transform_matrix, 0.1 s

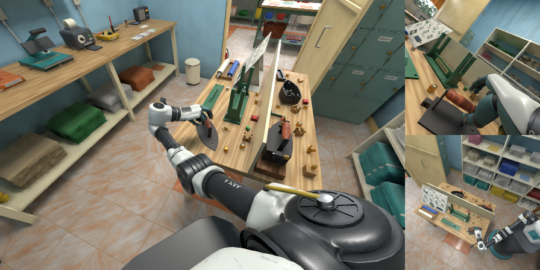R 551 -310 101, -12 -56 -82, -17 -80 57, 56, tips 15 11 125, 23 82 126, 6 82 125, -10 40 66, -21 39 60. Base. Head -29 47. Camera 78 -40 613, 57 -32 -75, -48 -88 1
matrix: 0.978 -0.169 -0.123 0.551 -0.209 -0.802 -0.559 -0.310 -0.004 0.573 -0.820 0.101; gripper: 0.056; thumb: 0.015 0.011 0.125; index: 0.023 0.082 0.126; middle: 0.006 0.082 0.125; ring: -0.010 0.040 0.066; little: -0.021 0.039 0.060
base: 0.000 0.000 0.000
head: -0.498 0.822

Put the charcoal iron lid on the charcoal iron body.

matrix: 0.978 -0.173 -0.118 0.549 -0.209 -0.800 -0.562 -0.319 0.003 0.574 -0.819 0.089; index: 0.024 0.082 0.126; middle: 0.007 0.082 0.125; ring: -0.010 0.041 0.065
